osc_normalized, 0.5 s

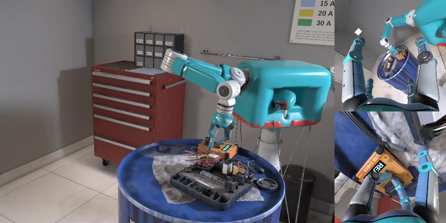R 308 -448 934, -6 -7 -100, -73 -67 9, 6, tips 0 -6 121, 75 0 122, 0 13 123, -75 0 122. L 423 37 1200, -38 -92 -10, -92 38 4, 126, tips 0 73 123, 73 0 123, 0 -73 123, -73 0 123. Camera 1312 -923 1397, -92 24 -30, 24 97 4

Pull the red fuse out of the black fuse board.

[-0.005, 0.001, -0.016, 0.000, 0.000, 0.000, 1.00, 0.000, 0.000, 0.000, 0.000, 0.000, 0.000, 0.000, 0.000, 0.000, 0.000, 0.000, 0.000, 0.000, 0.000, 0.000, 0.000, 0.000, 0.000, -1.00, 0.000, 0.000, 0.000, 0.000, 0.000, 0.000, 0.000, 0.000, 0.000, 0.000, 0.000, 0.000]
